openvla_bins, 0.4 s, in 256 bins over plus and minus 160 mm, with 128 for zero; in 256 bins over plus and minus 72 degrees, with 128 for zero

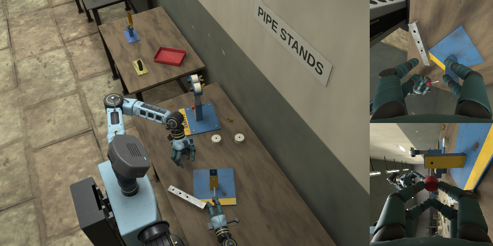R 125 368 1612, -25 -72 65, 8 65 75, 21, tips 19 -19 131, 19 19 130, -19 5 126, -19 -5 126. L 2 186 1697, 21 90 39, 73 -41 54, 48, tips 18 32 131, 19 -32 131, -19 -32 131, -19 32 131. Base. Camera 2375, -8 -63 -77

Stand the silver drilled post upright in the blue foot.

128 128 128 128 128 128 15 128 128 128 128 128 128 128 128 128 128 128 128 151 207 115 153 112 123 109 128 128 128 128 128 128 128 128 128 128 128 128 128 128 128
